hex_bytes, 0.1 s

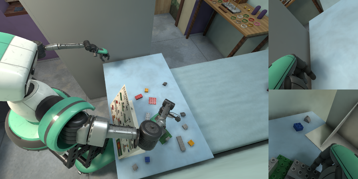R 145 921 237, 11 98 -18, -82 -1 -57, 15, tips 15 24 124, 15 65 125, 7 45 63, -11 42 56, -22 42 51. L -284 829 846, 0 100 0, -87 0 -50, 14, tips 15 -27 124, 15 -67 125, 7 -43 74, -10 -40 66, -21 -39 60. Base. Camera 1697, -2 85 53, 100 3 0

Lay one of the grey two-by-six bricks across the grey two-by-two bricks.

7F780480E800800800FF2800800800800800800800800800800800800800800800800800800800800800DBC800800800800800800800800800800800800800800800800800800
